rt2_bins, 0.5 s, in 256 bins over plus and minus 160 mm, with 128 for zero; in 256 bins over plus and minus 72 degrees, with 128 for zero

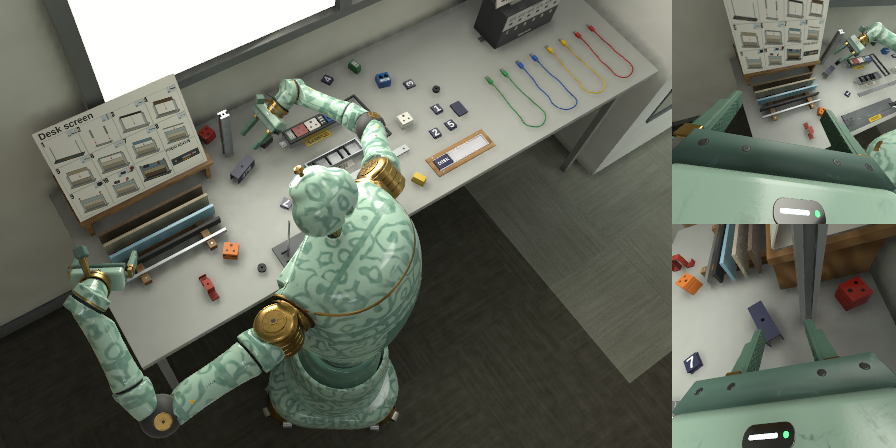R 572 -339 836, 29 74 -60, 93 -38 -1, 56. L 518 309 1172, 45 -65 -61, -82 -58 0, 110. Base. Camera -185 654 2642, 18 -43 -88, -86 -51 8

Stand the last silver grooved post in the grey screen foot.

0 149 118 121 128 128 124 126 128 128 128 128 128 128 0 128 128 128
